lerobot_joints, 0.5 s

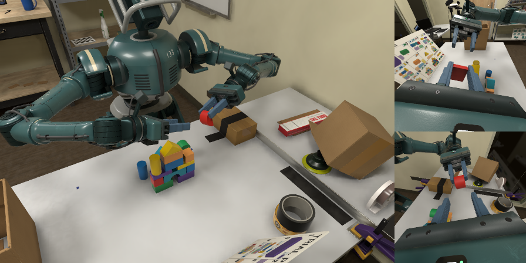R joints 87 55 -76 100 148 -57 -81, 454 -80 281, -7 94 -32, 93 17 32, 50. L joints 73 54 -63 121 106 -32 -37, 439 24 276, 26 -93 -25, -93 -18 -33, 33. Torso joints 260. Base. Camera 999 -353 744, -67 41 -63, 52 85 0
{"right_j1.pos": 87.0, "right_j2.pos": 54.7, "right_j3.pos": -76.3, "right_j4.pos": 99.9, "right_j5.pos": 148.5, "right_j6.pos": -56.9, "right_j7.pos": -81.4, "right_grip.pos": 45, "left_j1.pos": 72.7, "left_j2.pos": 53.7, "left_j3.pos": -62.8, "left_j4.pos": 121.0, "left_j5.pos": 105.6, "left_j6.pos": -32.4, "left_j7.pos": -37.2, "left_grip.pos": 30, "t1.pos": 259.8, "forward.pos": 0.0, "left.pos": 0.0, "turn_left.pos": 0.0}

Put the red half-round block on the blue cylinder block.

{"right_j1.pos": 85.0, "right_j2.pos": 52.7, "right_j3.pos": -75.0, "right_j4.pos": 100.5, "right_j5.pos": 146.8, "right_j6.pos": -55.0, "right_j7.pos": -81.8, "right_grip.pos": 45, "left_j1.pos": 70.1, "left_j2.pos": 52.7, "left_j3.pos": -60.9, "left_j4.pos": 122.3, "left_j5.pos": 105.2, "left_j6.pos": -29.0, "left_j7.pos": -38.4, "left_grip.pos": 0, "t1.pos": 261.4, "forward.pos": -0.1, "left.pos": 0.0, "turn_left.pos": 0.0}
